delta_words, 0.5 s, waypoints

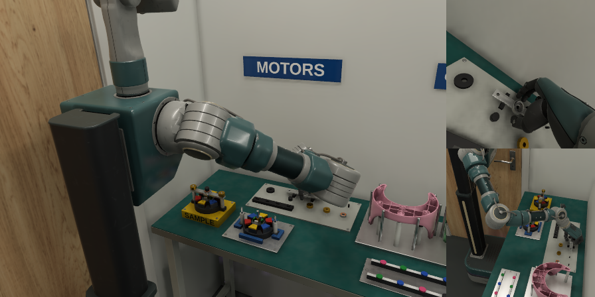R 252 717 1172, 0 100 0, 51 0 86, 40, tips 15 19 124, 24 74 125, 6 74 125, -10 40 66, -22 39 59. Base. Camera 737, -3 41 91, 100 7 0

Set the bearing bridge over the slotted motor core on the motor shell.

R right 0 close 17t500509500i499492500m500490500r500500499l500500500 B500500500
